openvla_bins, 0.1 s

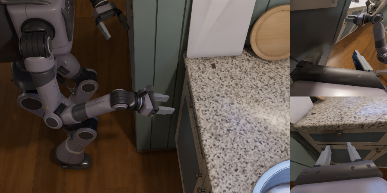R 86 31 1295, 85 10 52, 28 75 -60, 51. L -118 -276 1434, 51 86 0, -74 44 -51, 94. Camera 1935, 1 -60 -80

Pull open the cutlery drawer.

135 126 127 128 126 135 139 128 128 128 128 128 128 255
